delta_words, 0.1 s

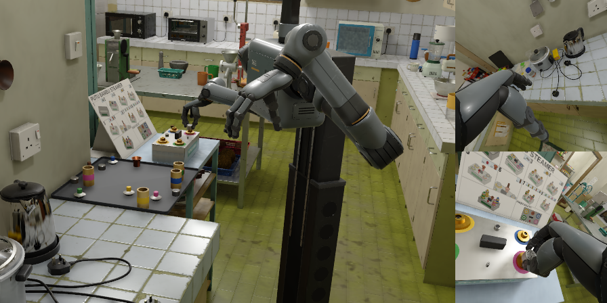R -135 670 2241, -8 100 -5, -79 -4 61, 20, tips 17 27 123, 25 63 125, 6 64 124, -14 43 57. L 77 333 1119, 0 100 0, 92 0 38, 96, tips 17 13 122, 29 -106 123, 6 -107 125, -18 -107 121. Base. Camera 791, 2 33 94, 100 -5 0

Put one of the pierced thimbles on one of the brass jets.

R down 5 tipaway 0 close 14t501518495i499490497m500493497r500500500 L right 0
